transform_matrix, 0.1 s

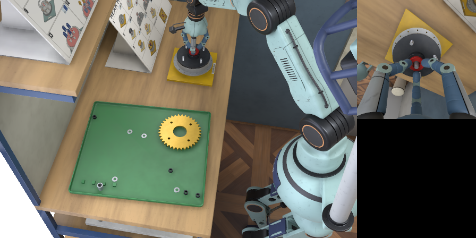R 425 -382 112, 1 1 -100, 4 -100 -1, 26, tips 0 -20 147, 18 10 147, -19 11 147. Base. Camera 290 795 1255, 9 -59 -81, -98 -17 1
matrix: 0.999 0.039 0.006 0.425 0.038 -0.999 0.012 -0.382 0.006 -0.011 -1.000 0.112; gripper: 0.026; thumb: 0.000 -0.020 0.147; index: 0.018 0.010 0.147; middle: -0.019 0.011 0.147
base: 0.000 0.000 0.000

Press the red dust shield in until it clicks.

gripper: 0.017; thumb: 0.000 -0.017 0.146; index: 0.014 0.008 0.145; middle: -0.014 0.008 0.145
